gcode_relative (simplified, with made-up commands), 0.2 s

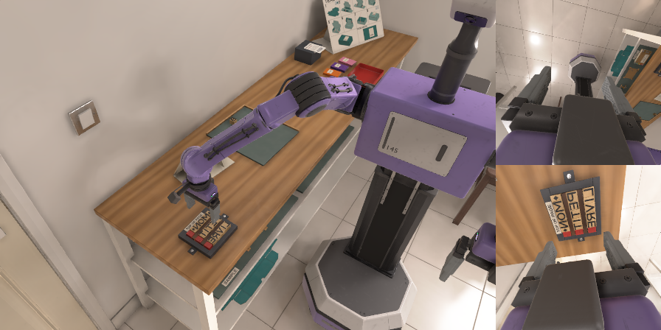R 525 -469 144, 1 0 -100, 1 100 0, 86. L 573 191 470, 0 0 -100, 0 -100 0, 94. Base. Camera 1018 36 1033, -58 -40 -71, -57 82 0

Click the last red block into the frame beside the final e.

T1 G91 G1 X-0.1 Y-0.9 Z1.0 A-0.3 B0.2 C0.0 S93.8
